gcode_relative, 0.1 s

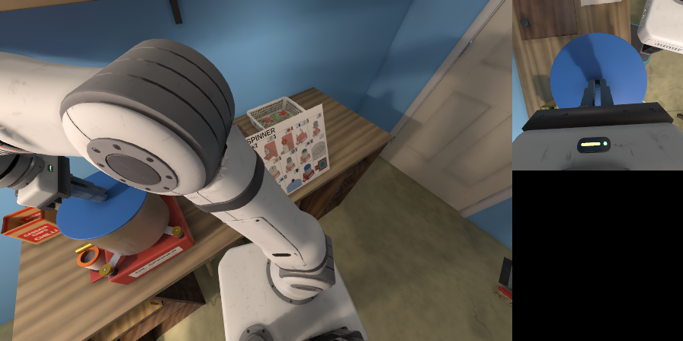R 296 438 309, 11 -33 -94, -95 -33 0, 9. Base. Camera -4 132 689, 59 -15 -80, -24 -97 0

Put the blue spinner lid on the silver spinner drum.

G91 G1 X0.1 Y0.1 Z-1.2 A0.0 B0.0 C0.0 S0.0
